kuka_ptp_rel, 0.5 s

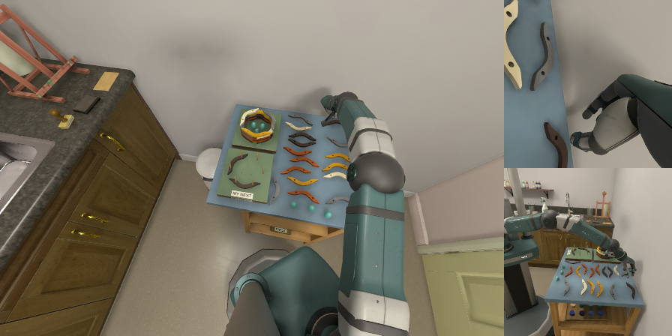R joints -50 68 47 19 -41, 582 613 71, 46 -7 -89, 14 99 0, 14, tips 15 26 124, 15 67 126, 6 43 74. Torso joints 608. Base. Head 62 63. Camera -30 229 740, 21 40 -89, 88 -47 0

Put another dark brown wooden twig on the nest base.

PTP_REL {A1 2.17, A2 3.58, A3 -6.05, A4 2.00, A5 -1.27}
GRIP(14.3)
